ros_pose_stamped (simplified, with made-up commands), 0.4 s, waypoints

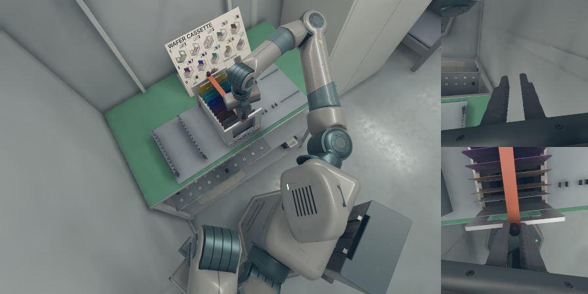R 414 -253 1083, 0 0 -100, -64 -77 0, 17. L 248 286 1304, 24 37 -90, 6 92 39, 20. Base. Camera 147 148 1948, 29 -25 -92, -83 -54 -12
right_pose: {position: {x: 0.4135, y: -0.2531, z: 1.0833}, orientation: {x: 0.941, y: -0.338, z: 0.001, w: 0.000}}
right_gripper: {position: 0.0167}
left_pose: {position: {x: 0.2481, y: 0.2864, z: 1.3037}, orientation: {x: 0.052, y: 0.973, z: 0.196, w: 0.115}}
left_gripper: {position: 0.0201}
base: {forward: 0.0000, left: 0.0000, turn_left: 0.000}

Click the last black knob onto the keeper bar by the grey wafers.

right_pose: {position: {x: 0.4134, y: -0.2534, z: 1.0775}, orientation: {x: 0.941, y: -0.338, z: 0.001, w: 0.000}}
right_gripper: {position: 0.0000}
left_pose: {position: {x: 0.2477, y: 0.2863, z: 1.3038}, orientation: {x: 0.052, y: 0.972, z: 0.196, w: 0.115}}
base: {forward: 0.0001, left: 0.0001, turn_left: 0.000}
